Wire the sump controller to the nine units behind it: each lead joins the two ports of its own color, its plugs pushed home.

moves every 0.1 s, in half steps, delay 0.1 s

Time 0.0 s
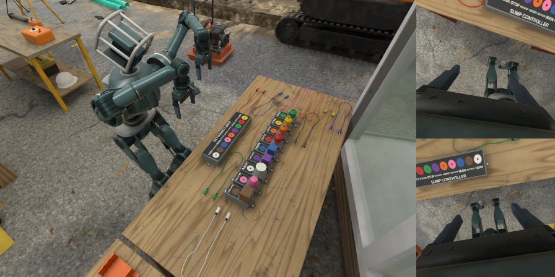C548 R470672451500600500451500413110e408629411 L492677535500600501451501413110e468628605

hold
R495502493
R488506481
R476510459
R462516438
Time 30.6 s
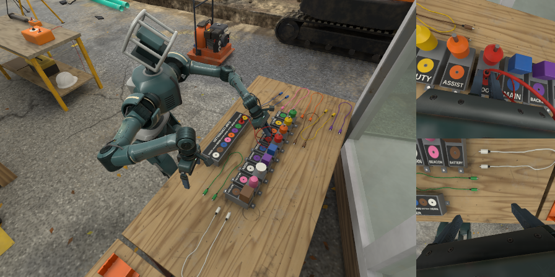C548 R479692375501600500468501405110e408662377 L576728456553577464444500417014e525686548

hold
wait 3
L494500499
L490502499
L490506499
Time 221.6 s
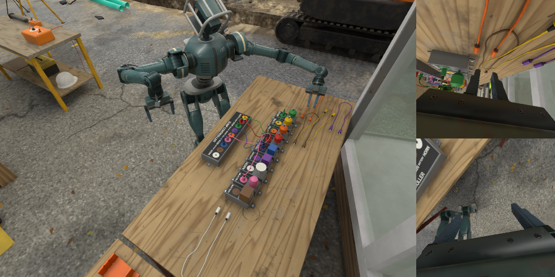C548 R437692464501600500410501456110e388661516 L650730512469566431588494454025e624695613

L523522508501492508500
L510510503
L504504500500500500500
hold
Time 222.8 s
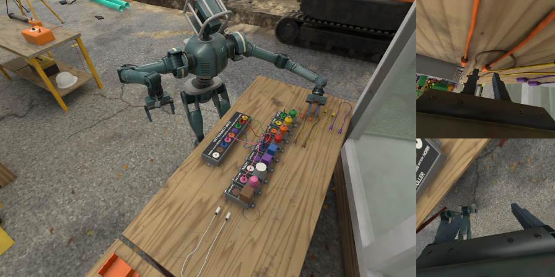C548 R437692464501600500410501456110e388661516 L651744504470564429592501462032e621701604

L497514494
hold
L500502500
hold
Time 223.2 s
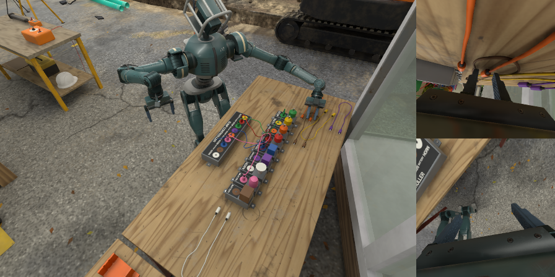C548 R437692464501600500410501456110e388661516 L650746503471564429593501462032e620703601

L500502500500500498468
hold
hold
hold
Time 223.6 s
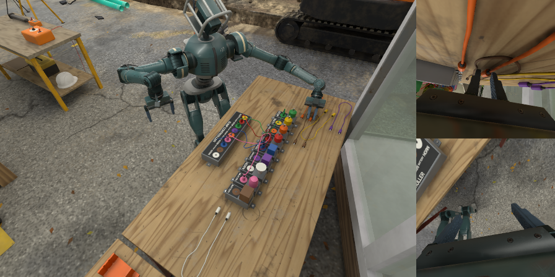C548 R436692464501600500410501456110e388661516 L650746503471564429592500462018e620703602

hold
hold
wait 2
L502486500500500498500
L500466500501504494500
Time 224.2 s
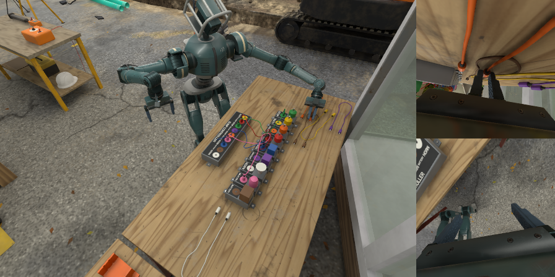C548 R436692464501600500410501456110e388661516 L650746503471564429592500462014e620703602

L492436501501510488500
L482410502502516480500e516456524
L474390503501522470500
L465382506502528464500
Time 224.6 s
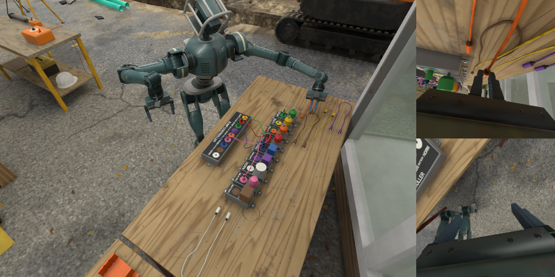C548 R437692464501600500410501456110e388661516 L648731503473569432588489454014e623697605

L457382508504530462500
L451386507504530462500
L437404510502530462500
L420426512502532462500
